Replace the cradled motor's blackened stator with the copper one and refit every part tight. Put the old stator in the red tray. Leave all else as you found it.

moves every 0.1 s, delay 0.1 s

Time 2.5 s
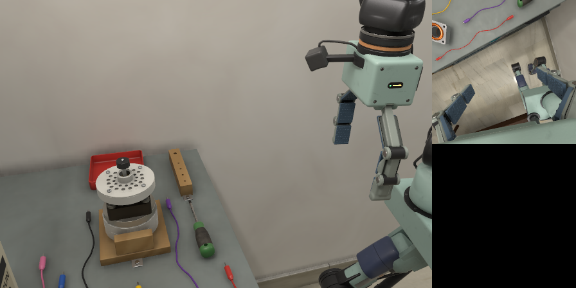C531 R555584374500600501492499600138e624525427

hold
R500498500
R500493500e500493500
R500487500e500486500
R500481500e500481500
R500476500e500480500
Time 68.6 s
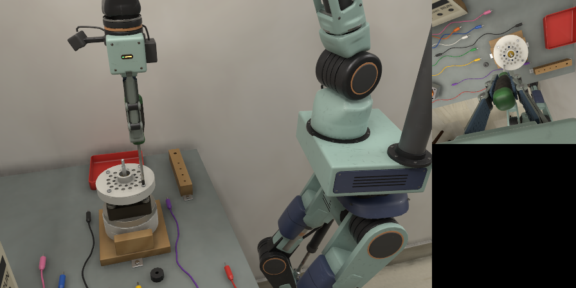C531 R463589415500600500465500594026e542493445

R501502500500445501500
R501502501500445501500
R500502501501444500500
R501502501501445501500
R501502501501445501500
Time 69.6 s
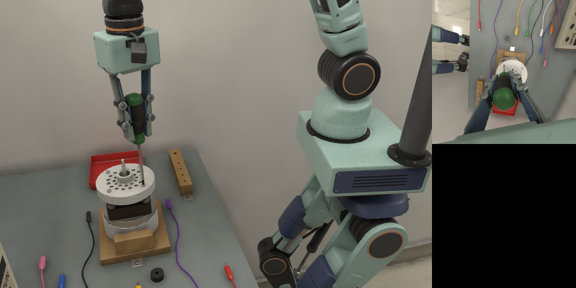C531 R464589415500600499431500428026e540493452

R500502502501445501500
R499502503501446500500
R499502503501449500500e498501502
R500502502500467501500
R500502501501488501500
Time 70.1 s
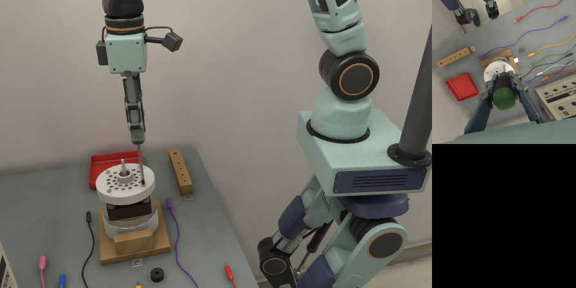C531 R464589416500600499519499402026e539493454

hold
R499502501
hold
R500499501501504500500
R500497501501511500500
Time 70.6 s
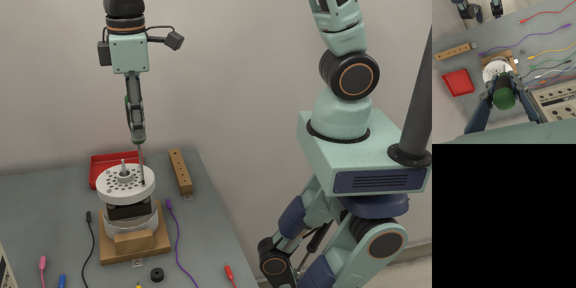C531 R464589416500600499523499403026e539493454

R500497501501529500500
R500498500501546500500
R500499499500554499500
R499500499500556499500
R499500499500556500500
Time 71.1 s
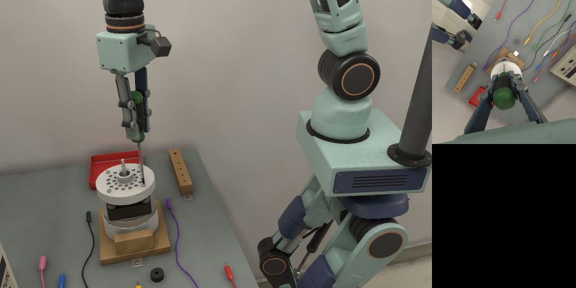C531 R464588416500600500454500411026e540493452

R500500499501556500500
R500499499500557500500
R499500499500556499500
R499500500500556499500
R499500500500557499500
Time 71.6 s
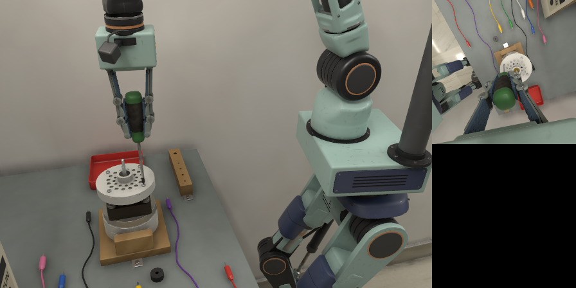C531 R464588415500600500401500484026e541493449

R499500500500557500500
R499500500500556500500
R499500500500555499500
R499500501500556499500
R499500501500557500500
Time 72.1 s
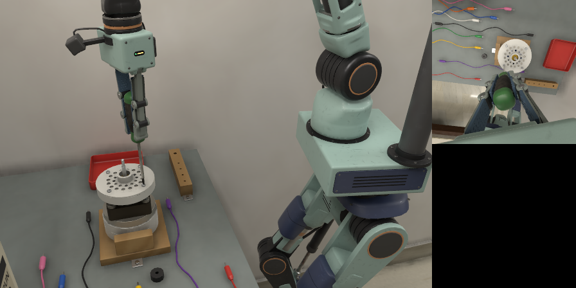C531 R463588415500600500437500578026e542493447

R500499501500557500500
R500499501500555499500
R500500501500555499500
R500500501500556499500
R501500501500556500500
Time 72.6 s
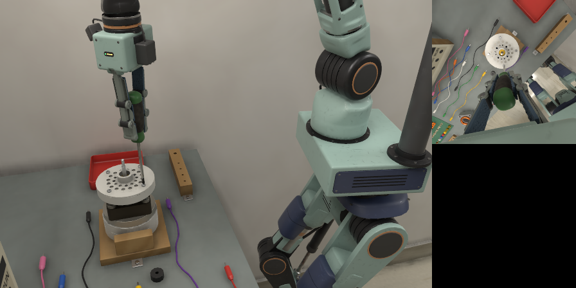C531 R463588416500600500546500589026e543493444

R501500501501556500500
R501500500501554499500
R500503500500541499500
R500505500500522500500
R500504501500490501500
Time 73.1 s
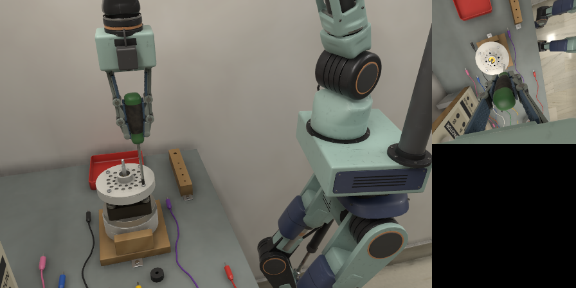C531 R463589416500600500598500520026e544493441

R499503500500460501500
R499503500500446500500
R499503500500443500500
R500503500500443501500
R500503499500442501500
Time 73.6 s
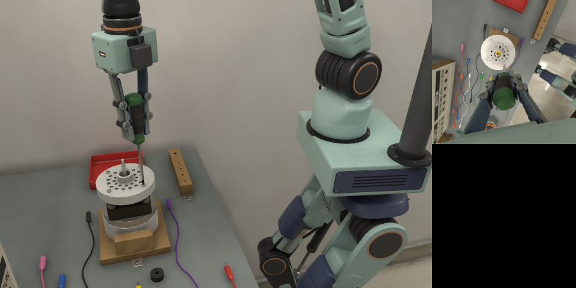C531 R463589416500600499557500582026e543493443

R500503499501441501500
R500503499501442500500e498501501
R500503500500443500500
R500503500500443500500
R501503500500442501500
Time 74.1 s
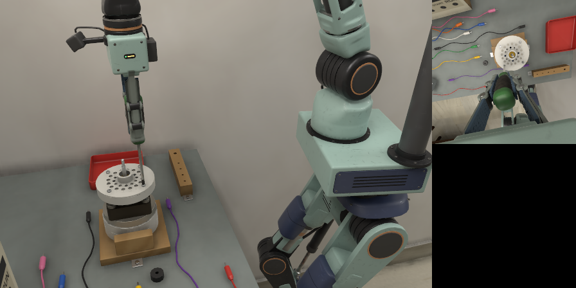C531 R463589415500600499456501590026e542493445

R501503500501443501500
R501503500501443501500
R501503501501442500500
R501503502500442500500
R501503502500443500500
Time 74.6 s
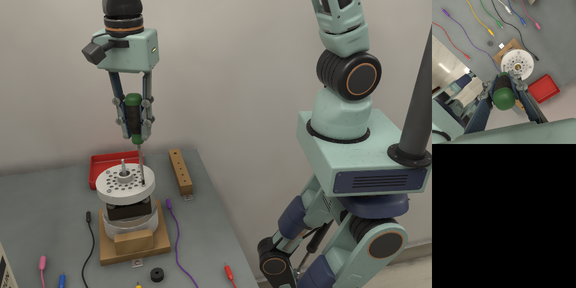C531 R464589415500600500402500518026e541493448

R501503502501443501500
R501503501501442501500
R500503502501443501500
R500503502501442500500
R500503502501442501500
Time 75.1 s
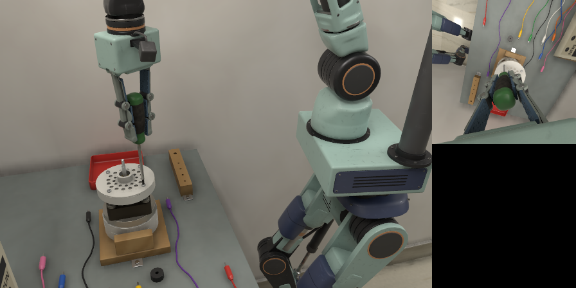C531 R464589415500600499435499424026e540493452

R500503502501446501500
R499503502501466500500
R499503502501487500500
hold
hold
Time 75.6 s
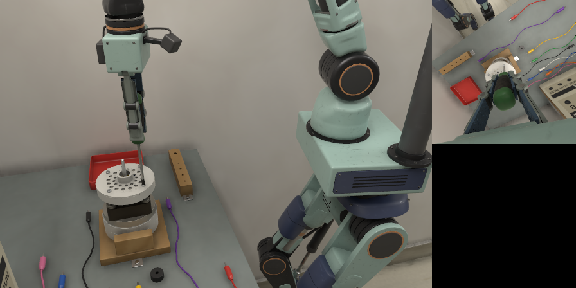C531 R464589416500600499501499400026e539493454

R499500501501503500500
R499497501501510500500
R500497501501528500500
R500498500501545500500
R500499498500554500500
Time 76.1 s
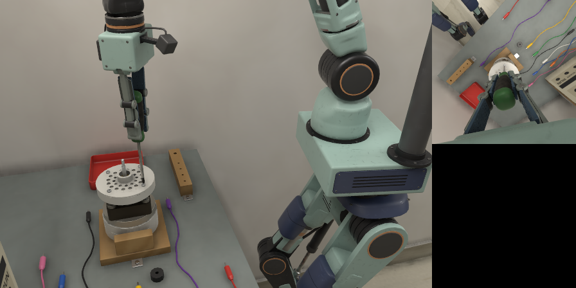C531 R464588416500600500472500404026e540493454

R499499498500556500500
R499500499500557499500
R499500500500556499500
R499500500500556499500
R499500500500557500500
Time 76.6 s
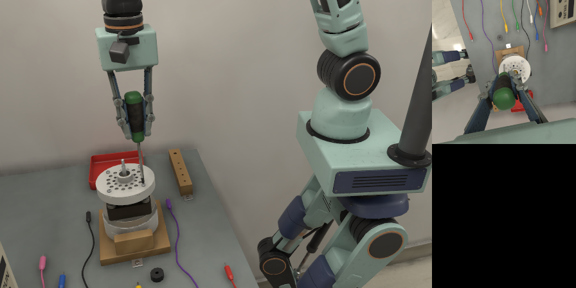C531 R464588415500600500406500465026e541493451

R499500500501556500500
R499500500500556499500
R499500500500556499500
R499500500500555500500
R500500500500555500500
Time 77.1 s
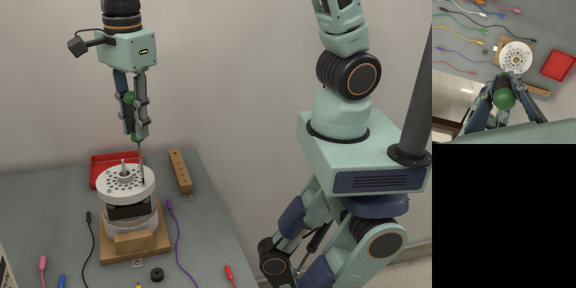C531 R463588415500600500431500572026e541493448

R500499501500556500500
R500499501500557499500
R500500501500556499500
R500500501500555499500
R500500501500556500500e504500491
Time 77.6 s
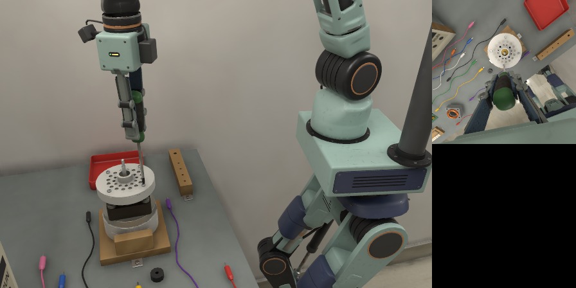C531 R463588416500600500527500596026e543493445

R500500501500556500500
R501500500500556500500
R501500501500556499500
R501500501500554499500
R501503500501541499500
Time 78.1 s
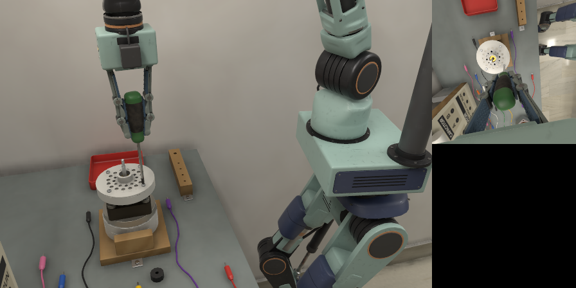C531 R463588416500600500597500525026e544493441

R501505500501523500500
R500504500500490501500
R499503501500460501500
R498503500500446500500
R498503500501443500500
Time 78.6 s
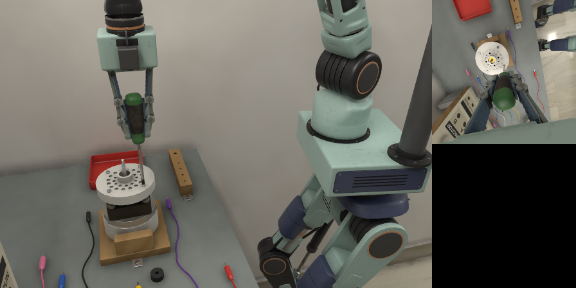C531 R464588416500600500597501523026e545493441

R499503499501442501500
R500503500500442501500
R499503500500442500500
R499503500500443500500
R500503500501442501500
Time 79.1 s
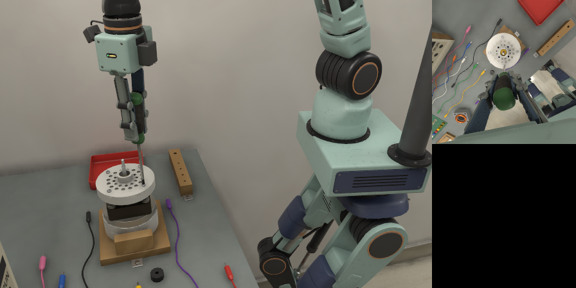C531 R463588416500600500518500598026e543493444

R501503500501443501500
R500503500501443500500
R500503500501442500500
R501503501500442500500
R501503501500443501500
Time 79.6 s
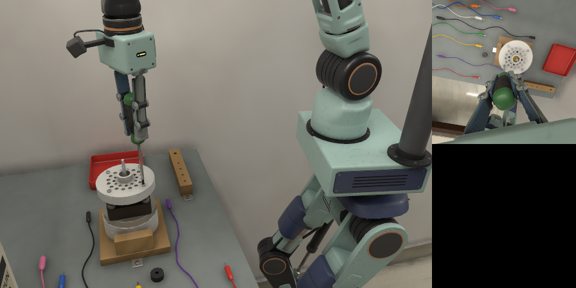C531 R463588415500600500424500565026e541493447

R501503501501442501500
R501503501501442501500
R500503501501443500500
R500503502501442500500
R500503502501442501500
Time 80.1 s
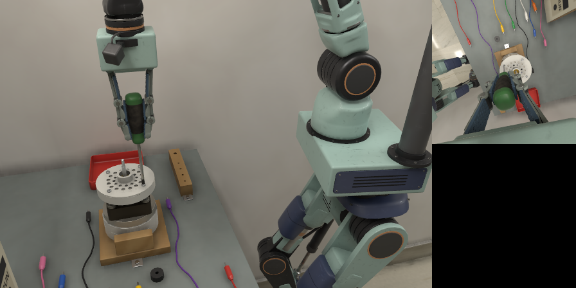C531 R464588415500600500406500467026e541493450

R501503502501443501500
R500503502501443501500
R500503503501446500500
R499503503500466500500
hold
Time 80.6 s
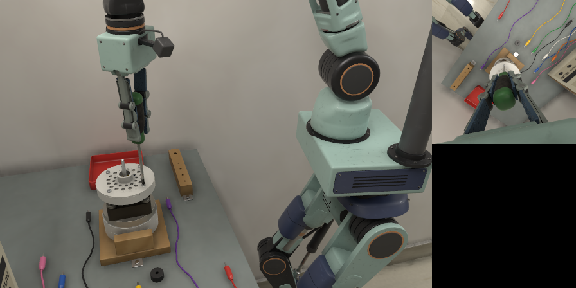C531 R464588415500600499476499403026e540493454

hold
hold
R500500501501503500500
R500497501501510500500
R500497500501528500500
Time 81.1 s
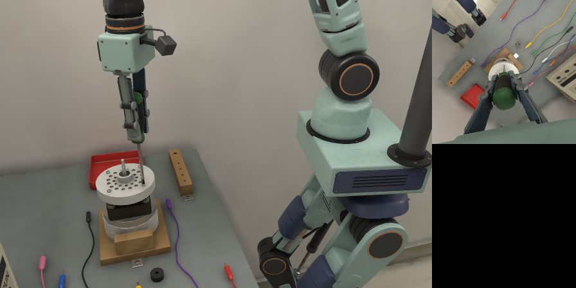C531 R464588416500600499478499403026e540493454

R499497500501546500500
R499499499501554500500
R499500499501556499500
R500500499500556499500
R499500499500556500500
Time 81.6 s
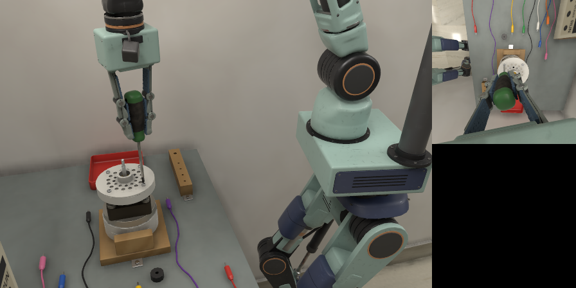C531 R464588415500600500410501456026e541493451

R499500500500557500500
R499500500500556500500
R499500500500557499500
R499500500500556499500
R499500500500556500500
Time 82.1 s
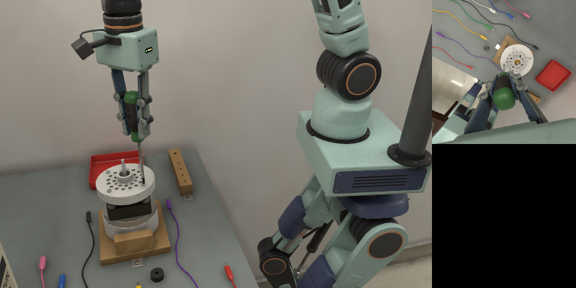C531 R464588415500600500418500557026e541493449

R499499501500555500500
R499499501500556499500
R499500501500557499500e503500491
R500501501501556500500
R501500501500557500500
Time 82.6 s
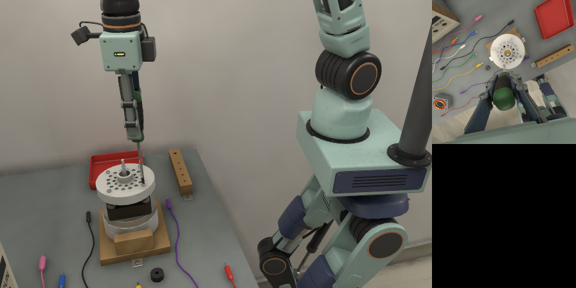C531 R463588416500600500507500600026e542493445

R500499502500557500500
R500499501500556499500
R501500500500556499500
R501500500500555500500
R501500500500556500500
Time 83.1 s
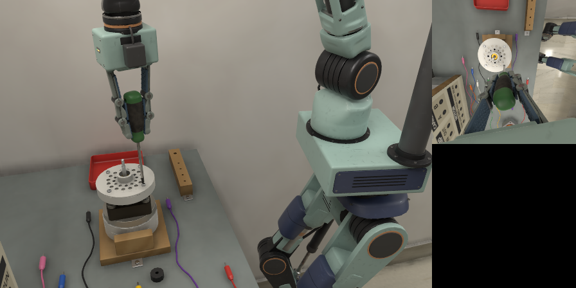C531 R463588416500600500590500543026e544493442

R501501500500553499500
R501503500500541499500
R500505500500522500500
R500504500500489501500
R499503501500460501500
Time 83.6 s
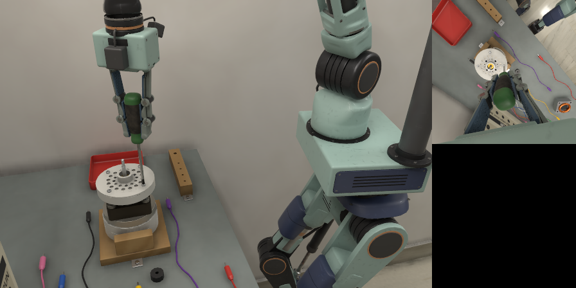C531 R464588416500600500597500478026e545493440

R498503500500447501500
R498503500500443501500
R499503500501442501500
R499503500500442501500
R499503500500442501500
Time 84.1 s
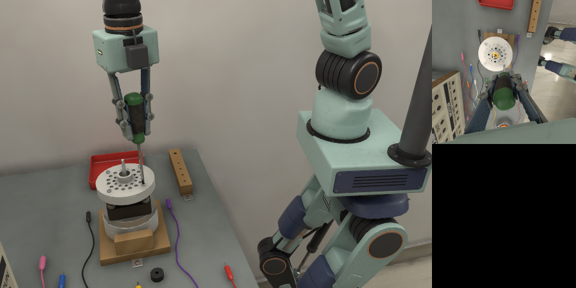C531 R463588416500600500573500568026e543493443

R499503500501443501500
R499503499501442501500
R499503500501443501500
R500503500500443500500
R500503500500442501500
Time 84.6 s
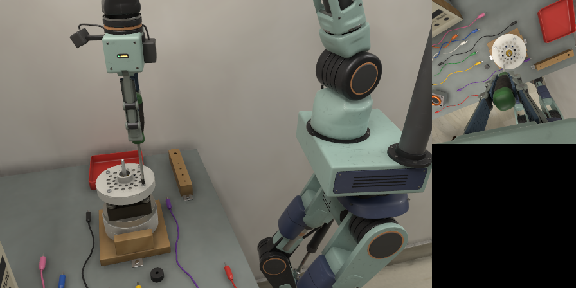C531 R463588415500600500478500598026e542493446

R501503500501442501500
R501503500501442501500
R501503501501442500500
R501503501500442500500
R501503501500443500500
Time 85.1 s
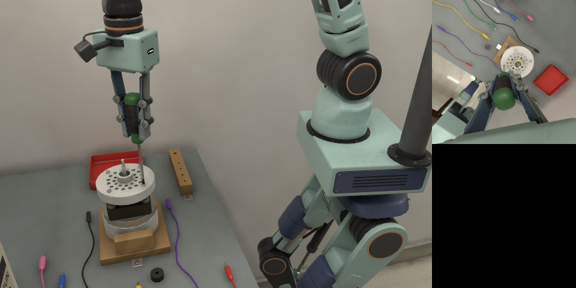C531 R464588415500600500404500529026e541493449

R501503501501443501500
R501503501501442501500
R500503502501443501500
R500503502501442500500
R500503502501447500500
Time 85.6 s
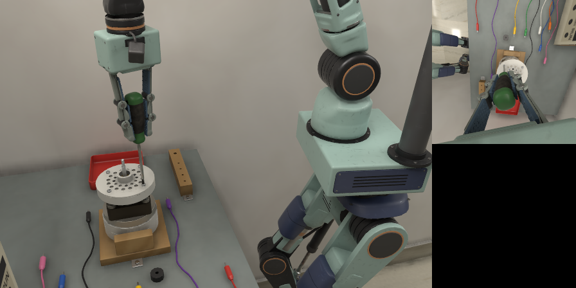C531 R464588415500600500427500432026e540493452

R500503502500466500500
R500503502500487500500
hold
hold
R500500501501503500500
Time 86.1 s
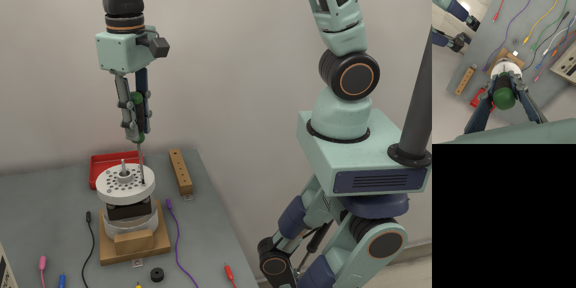C531 R464588415500600499459499409026e540493454

R500498501501510500500
R500497500501528500500
R499497500501546500500
R499499500501554500500
R499500499500556499500
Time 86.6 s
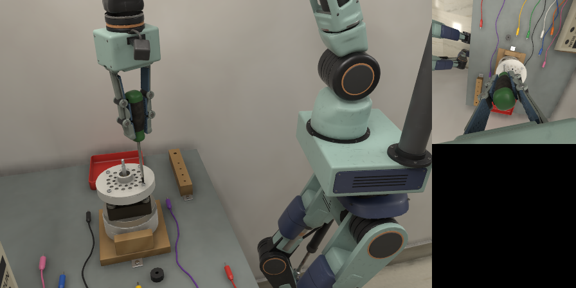C531 R464587415500600500427500431026e540493452

R499500499500556499500
R499500500500556500500
R499500500500556500500
R499500500500556500500
R499500500500556499500
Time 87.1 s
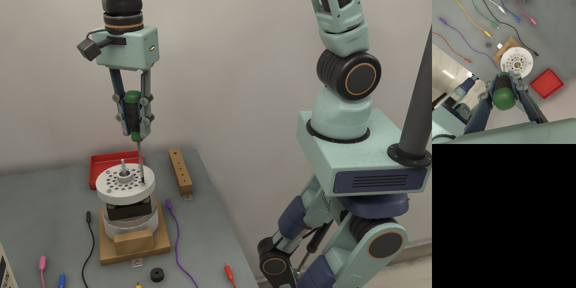C531 R464587415500600500408500539026e541493449

R499500500500556499500
R499500501500555499500
R499500501500556500500e504500491
R500500501500556500500
R500500500501556500500
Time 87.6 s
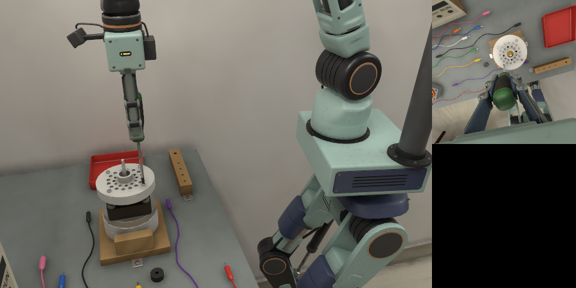C531 R463588416500600500487500599026e542493446

R500500501501556500500
R500500501500556500500
R501500501500556500500
R501500501500556499500
R501500501500555499500
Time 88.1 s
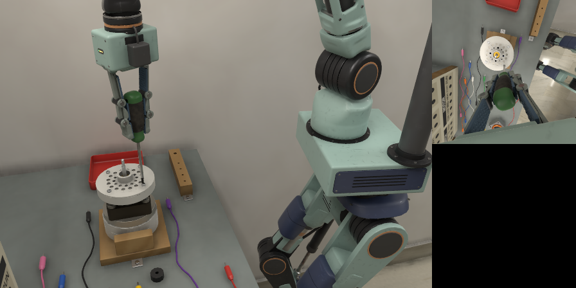C531 R463588416500600500580500561026e544493443

R501500501500556500500
R501500500500556500500
R501500500500554500500
R501503500500541499500
R500505500500522499500
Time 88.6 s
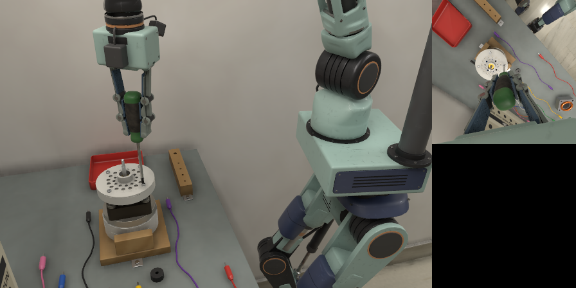C531 R464588416500600500594500465026e545493440

R499504500501489500500
R499503500501460501500
R499503501500446501500
R498503501500443501500
R498503500500442501500
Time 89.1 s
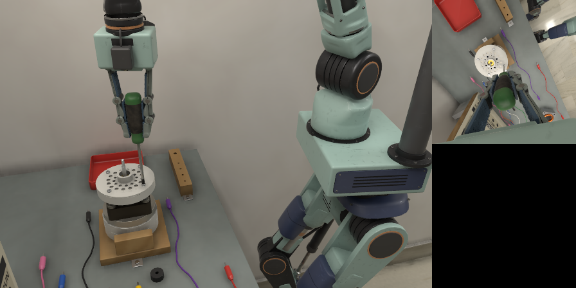C531 R464588416500600499599500511026e544493441

R499503500501442501500
R499503500500444501500
R499503500500443501500
R499503500501443501500
R499503499501442501500
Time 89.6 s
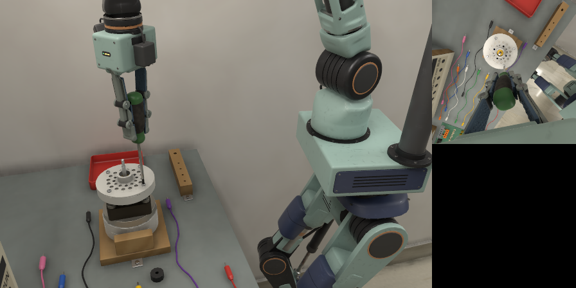C531 R463588416500600499541501591026e543493444

R500503500501442500500
R500503500500443500500
R500503500500443501500
R501503500501443501500
R501503500501442501500
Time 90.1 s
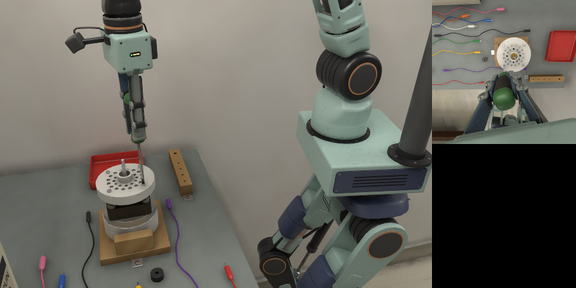C531 R463588415500600499441500581026e542493447

R500503501501442500500
R500503501501443500500
R501503501501442501500
R501503502500442501500
R501503502500442501500
